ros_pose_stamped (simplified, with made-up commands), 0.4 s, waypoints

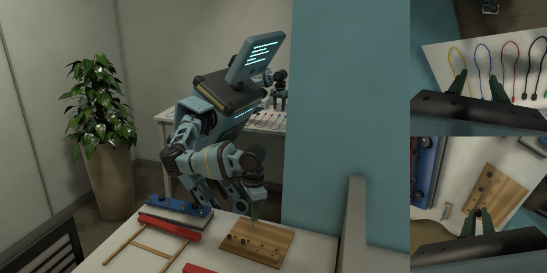R 530 -512 909, 1 0 -100, -79 62 -1, 15. L 114 521 931, -1 1 -100, -99 13 1, 50. Base. Camera 957 -1256 1547, -59 71 -38, 78 62 -5
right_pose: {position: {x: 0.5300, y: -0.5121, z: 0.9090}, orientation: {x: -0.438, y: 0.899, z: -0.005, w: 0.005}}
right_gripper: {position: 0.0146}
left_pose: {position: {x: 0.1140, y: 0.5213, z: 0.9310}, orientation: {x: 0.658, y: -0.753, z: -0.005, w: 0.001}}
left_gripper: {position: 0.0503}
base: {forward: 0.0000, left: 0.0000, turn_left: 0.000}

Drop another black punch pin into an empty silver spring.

right_pose: {position: {x: 0.3821, y: -0.5130, z: 0.9459}, orientation: {x: -0.438, y: 0.899, z: -0.001, w: 0.001}}
right_gripper: {position: 0.0066}
left_pose: {position: {x: 0.1142, y: 0.5215, z: 0.9309}, orientation: {x: 0.658, y: -0.753, z: -0.005, w: 0.001}}
base: {forward: 0.0000, left: 0.0002, turn_left: 0.000}
